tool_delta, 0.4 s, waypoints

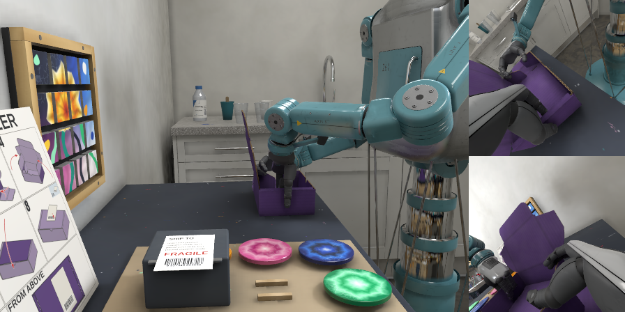R 119 258 1106, 2 16 -99, -99 -11 -4, 57, tips 21 13 124, 21 83 125, 8 86 125. L 120 290 917, 0 97 -25, 2 -25 -97, 0, tips 16 -35 123, 17 -54 123, 7 -46 66. Base. Camera 322, 0 18 98, 100 2 0

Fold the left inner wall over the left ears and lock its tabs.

R490496502500501502502t494498500i500499500m496498500 L499506492506501499504t500503500i500497500m500500501 B500500500
